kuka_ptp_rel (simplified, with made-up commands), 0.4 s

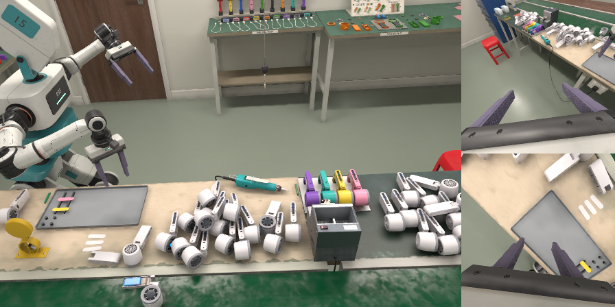R joints 100 65 -86 92 -85 103 -101, 466 -390 868, 1 0 -100, -77 -64 -1, 74. L joints 108 50 -70 117 89 -78 39, 492 111 1045, 60 -38 -70, -54 -84 0, 128. Torso joints 203. Base. Camera 972 -1413 1752, -5 79 -61, 100 1 -6

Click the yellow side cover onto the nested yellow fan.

R: PTP_REL {A1 0.02, A2 0.00, A3 0.01, A4 0.05, A5 0.00, A6 0.02, A7 0.05}
L: PTP_REL {A1 0.00, A2 0.06, A3 0.02, A4 0.04, A5 0.02, A6 0.01, A7 -0.01}
SET_base({forward -103.7, left 0.9, turn_left -0.09})
